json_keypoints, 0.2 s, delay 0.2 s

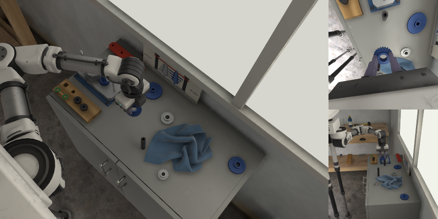R 602 44 155, 1 -1 -100, 100 1 1, 31. Base. Camera 292 -294 1081, 37 25 -90, 67 -73 7
{"arm": {"points": [601.0, 44.8, 274.7, 576.1, 43.6, 154.5, 627.3, 44.3, 154.8]}, "base": [0.0, 0.0, 0.000]}

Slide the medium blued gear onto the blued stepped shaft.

{"arm": {"points": [617.4, 140.8, 298.9, 608.0, 140.3, 178.9, 628.4, 140.6, 179.0]}}
